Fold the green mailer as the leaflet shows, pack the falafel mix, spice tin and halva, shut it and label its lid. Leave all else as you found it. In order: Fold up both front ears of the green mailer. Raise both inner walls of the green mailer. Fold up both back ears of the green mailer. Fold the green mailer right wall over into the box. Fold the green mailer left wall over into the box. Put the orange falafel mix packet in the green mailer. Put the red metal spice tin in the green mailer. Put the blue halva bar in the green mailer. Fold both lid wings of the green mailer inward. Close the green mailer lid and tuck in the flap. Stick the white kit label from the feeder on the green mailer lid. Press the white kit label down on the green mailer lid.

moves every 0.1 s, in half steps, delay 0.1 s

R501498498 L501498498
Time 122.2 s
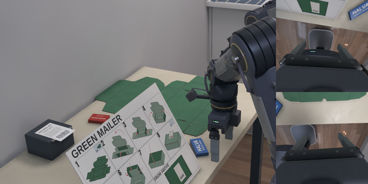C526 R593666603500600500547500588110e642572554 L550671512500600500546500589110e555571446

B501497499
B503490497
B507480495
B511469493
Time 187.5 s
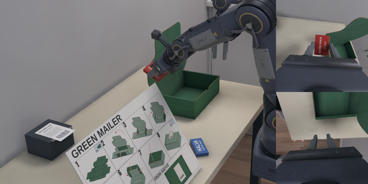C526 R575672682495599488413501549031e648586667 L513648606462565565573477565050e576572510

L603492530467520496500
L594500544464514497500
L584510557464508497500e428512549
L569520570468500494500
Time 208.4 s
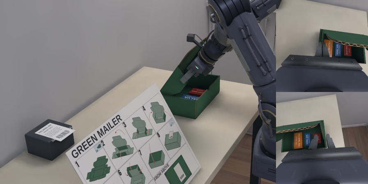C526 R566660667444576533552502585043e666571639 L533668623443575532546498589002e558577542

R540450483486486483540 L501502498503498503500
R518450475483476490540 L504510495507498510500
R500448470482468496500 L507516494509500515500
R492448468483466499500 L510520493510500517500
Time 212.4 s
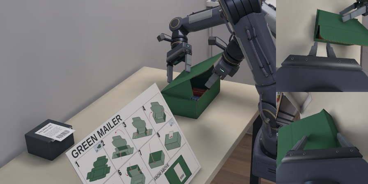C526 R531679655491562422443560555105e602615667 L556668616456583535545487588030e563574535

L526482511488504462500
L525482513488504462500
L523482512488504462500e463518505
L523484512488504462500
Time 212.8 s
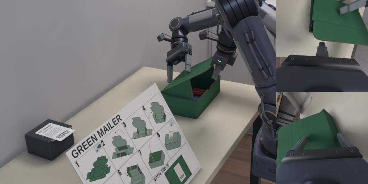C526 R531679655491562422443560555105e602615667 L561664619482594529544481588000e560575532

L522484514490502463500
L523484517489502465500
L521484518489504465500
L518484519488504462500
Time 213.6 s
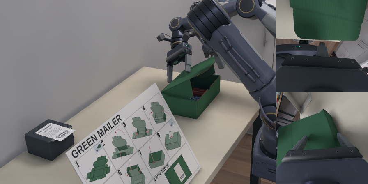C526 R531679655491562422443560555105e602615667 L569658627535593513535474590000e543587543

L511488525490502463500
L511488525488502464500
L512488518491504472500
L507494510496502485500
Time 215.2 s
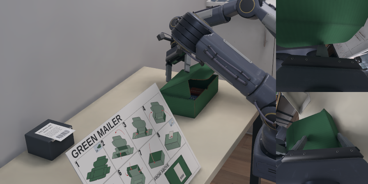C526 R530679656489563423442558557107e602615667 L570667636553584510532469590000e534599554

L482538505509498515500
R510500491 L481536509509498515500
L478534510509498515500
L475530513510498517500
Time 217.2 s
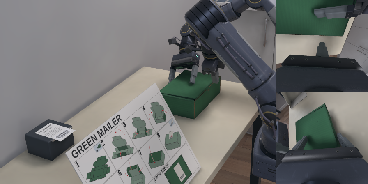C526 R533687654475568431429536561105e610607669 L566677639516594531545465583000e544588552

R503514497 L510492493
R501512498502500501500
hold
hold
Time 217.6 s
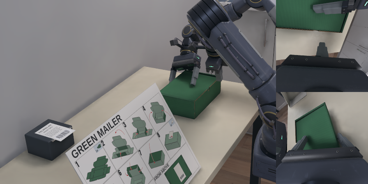C526 R533688654473568431429534561105e611607670 L568676637516594531545465583000e545587550

R503466512 L492492474497500503536
R504426521504502500460 L483486449491500505500
R494424515495510498460 L480484436491502505500
R481456503485520493460 L479486434491502505500
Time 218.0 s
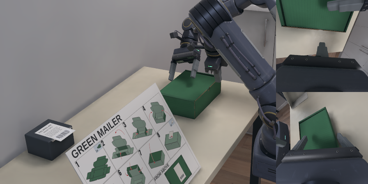C526 R533677657472567431431536563104e614603669 L565674629514595526546470584010e547584543

R475484498480526491460e493506501 L477486437491502505500
R472490494478530490500 L477486437491502505500
R470494493476530489460 L478486436489500504500
R468496492476530489463 L478486436489500506500
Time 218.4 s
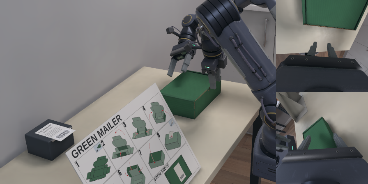C526 R528675656464560428446549568072e613604669 L561671617511597521548476585036e549581535

R468496492478530490500 L479484438490502507500
R468496492478530490500 L479486438491502505500
R470496493475530491500 L479486438491502505500e522492460
R468498494475532491500 L477486437489500504500
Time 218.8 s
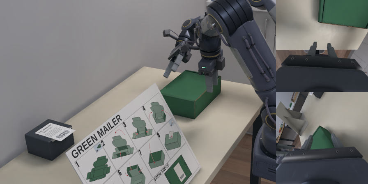C526 R521674655452551428465564568064e612606670 L556668604508599514549484586036e555578526

R468498494476532489500 L478484436489500506500
R469498495478530490500 L479486438490502507500
R469498495478530490500 L477486437491502505500
R468498494478530490500 L477486437491500505500
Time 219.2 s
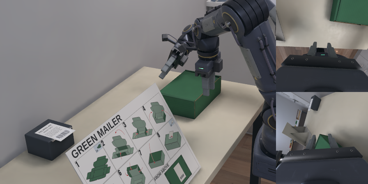C526 R513674654438542434489579560042e612608671 L550665589503600506550493586036e565574515

R468498494478528490500 L479484438489500504500
R469498495476530489500 L480486441491502505500
R469498497476530489500 L488490462494502504500
R469498495476530489500 L498496486
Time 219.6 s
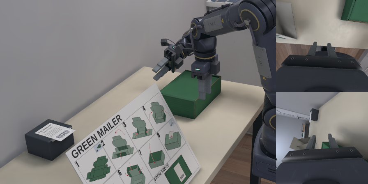C526 R506674653429537440505588548042e611609671 L546662578500600501551499586036e573573511

R469500497478530490500
R470500498478530490500
R470500498476530489500
R470498498476530489500e489500491
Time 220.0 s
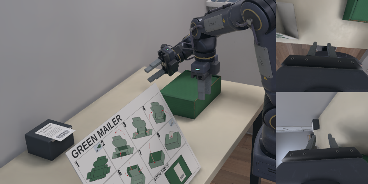C526 R499674653419533451521593529042e610609670 L546662578500600500551500586036e574573511

R470500498478530490500
R471498496478530490500
R470500498478530490500
R470500498479530488500
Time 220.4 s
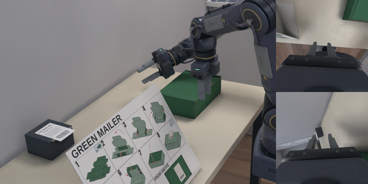C526 R492674652412533465533594507042e608610669 L546662578500600500551500586036e574573511

R470500498478530490500
R470500498478530490500
R472502499476530489500
R473500497478530490500
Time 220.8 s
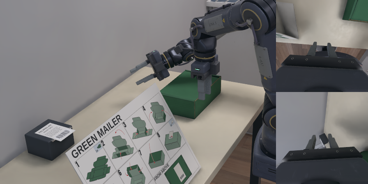C526 R486675652409535479539591483042e605612668 L546662578500600500551500586036e574573511

R473502497476530489500
R475500498478528490500
R485500500487518494500
hold
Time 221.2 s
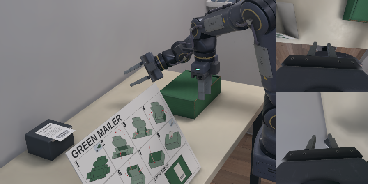C526 R480676651409540491540583461042e599609660 L546662578500600500551500586036e574573511

R503498503500502500500
hold
hold
B500501501
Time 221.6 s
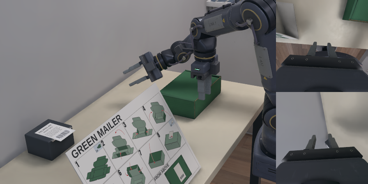C526 R480676652409540493539583460042e598608657 L546662578500600500551500586036e574573511

B500508506
B500521516
R498498495500500500500 B499536528
B498547537
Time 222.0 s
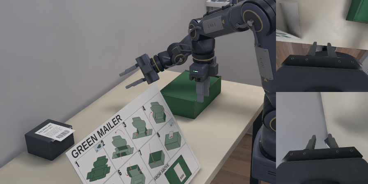C526 R471676639409540488541583462042e589608649 L541662568500600500548500588036e572573501

B497556544
B497558546
B497558546
B497554542
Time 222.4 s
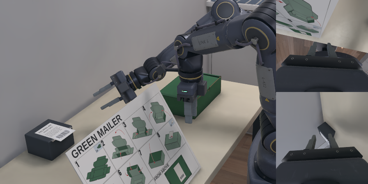C526 R450676594411540476546583468042e566608621 L529662533500600500535500594036e568573472

B498545535
B499532526
B500518515
hold
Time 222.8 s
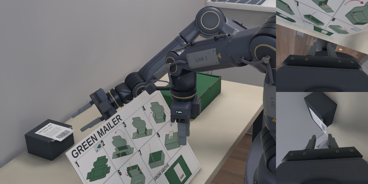C526 R440676567413540470548583471042e554608604 L523662512500600501528499596036e567573456

hold
hold
hold
hold
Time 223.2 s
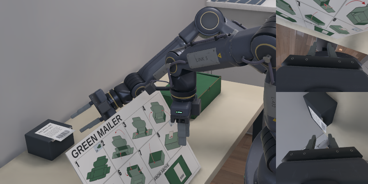C526 R440676567414540469548583471042e553608603 L523662513500600500528500596036e567573455

R503498500
hold
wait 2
R479520491
R456538485
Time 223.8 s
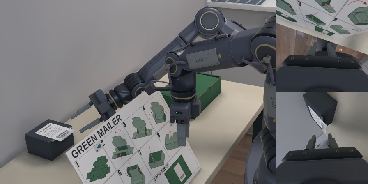C526 R440676567414540469548583471042e553608603 L523662512500600500528500596036e567573455

R450532496
R460508514
R479498519
R494498511
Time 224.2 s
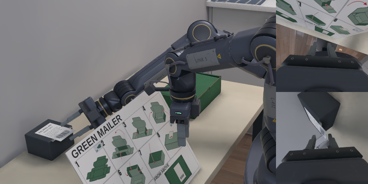C526 R430681566414540469549583471042e547622605 L523662512500600500528500596036e567573455

hold
R503496500499500502460
R503496500499500502460
R503498500500500500460
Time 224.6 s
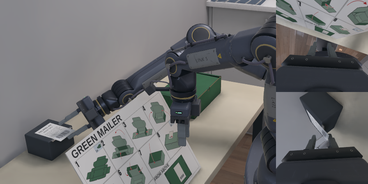C526 R429681567413539469548583471042e547625608 L523662512500600500528500596036e567573455

hold
R502496501502500501461
hold
hold
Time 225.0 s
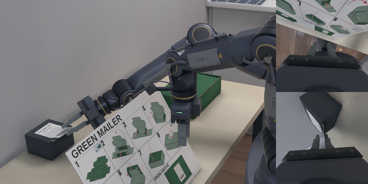C526 R430681567413540470548583471009e548624608 L524662512500600500528500596036e567573455

hold
hold
hold
R509496495
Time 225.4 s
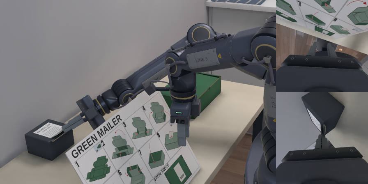C526 R429680568413539470547583472000e547624608 L523662512500600500528500596036e567573455

R515482494
R529450503
R538418520
R548410523
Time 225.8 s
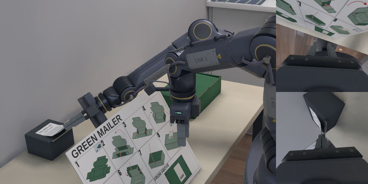C526 R431676567413539470548583472000e550618607 L523662512500600500528500596036e567573455

R558416521
R574438516499490504500
R589462517499482507500
R599482521499480507500
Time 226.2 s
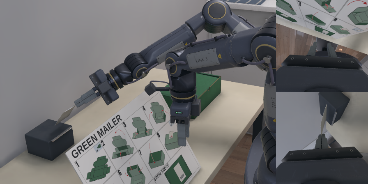C526 R446658573414538466548584473000e566607622 L523662512500600500528500596036e567573455

R605492520498480506500
R605500520496484505500e582550596
R605504526496488502500e586544582
R605506523498490499500e586542569
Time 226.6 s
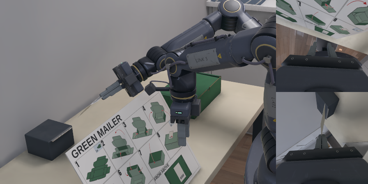C526 R468657578418534455548585478000e584614641 L523662512500600500528500596036e567573455

R602510526500492497500e589548561
R604512527500492497500e591550553
R601512527501494496500e595546545
R603512529502496494500
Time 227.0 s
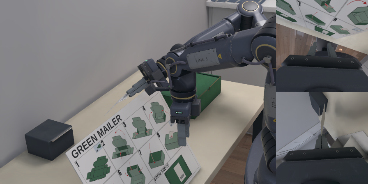C526 R489659583421536451551584481000e604621652 L523662512500600500528500596036e567572455

R594512527504496495500
R559508516
R521502506
hold
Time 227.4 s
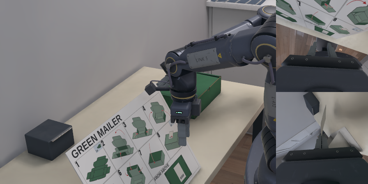C526 R505661588423540450553583484000e617627656 L524662512500600500528500596036e567572455

hold
B500499499
B500492493
B500479482
